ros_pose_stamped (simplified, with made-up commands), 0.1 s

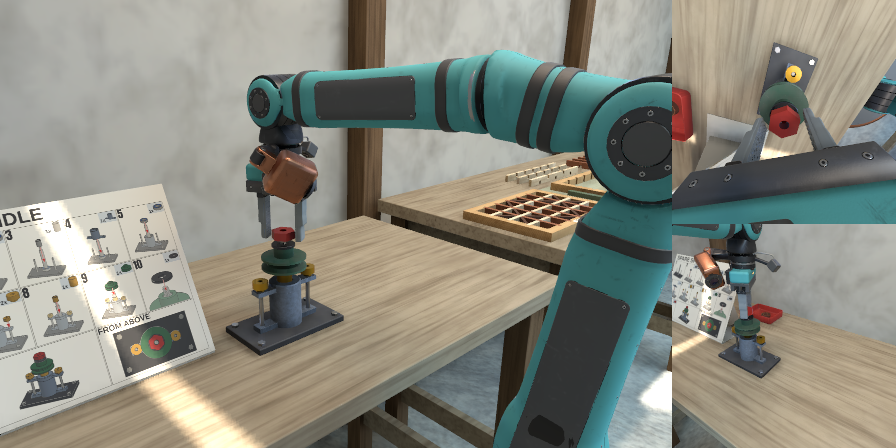R 482 120 184, 0 1 -100, -78 -63 0, 52. Base. Camera -325 541 489, 80 -52 -31, -55 -84 0
pose: {position: {x: 0.4816, y: 0.1204, z: 0.1836}, orientation: {x: -0.903, y: 0.430, z: 0.002, w: 0.002}}
gripper: {position: 0.0523}
base: {forward: 0.0000, left: 0.0000, turn_left: 0.000}

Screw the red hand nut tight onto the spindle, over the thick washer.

pose: {position: {x: 0.4811, y: 0.1206, z: 0.1838}, orientation: {x: -0.991, y: 0.134, z: 0.003, w: 0.002}}
base: {forward: -0.0001, left: 0.0001, turn_left: 0.000}
